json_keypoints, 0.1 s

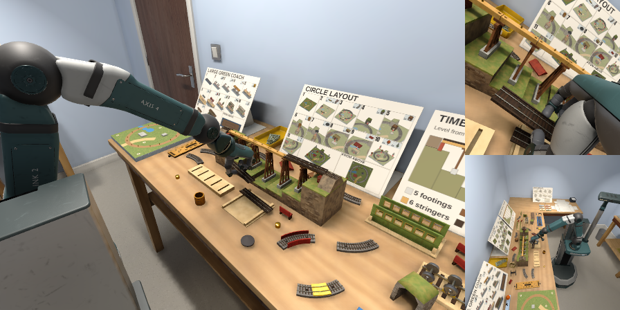R 111 -511 90, 11 0 -99, -8 -100 -1, 11, tips 18 29 106, 18 64 108, 6 45 63. Base. Camera -461 -151 562, 74 -44 -51, -54 -84 -7
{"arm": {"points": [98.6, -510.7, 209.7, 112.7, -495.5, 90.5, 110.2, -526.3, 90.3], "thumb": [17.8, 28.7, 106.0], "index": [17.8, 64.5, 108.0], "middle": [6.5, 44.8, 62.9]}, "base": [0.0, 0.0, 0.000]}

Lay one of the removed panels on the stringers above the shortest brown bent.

{"arm": {"points": [138.4, -539.5, 232.1, 152.2, -529.6, 112.9, 151.8, -549.6, 112.9], "thumb": [17.3, 31.7, 104.8], "index": [18.7, 58.5, 105.9], "middle": [6.5, 44.9, 62.8]}}
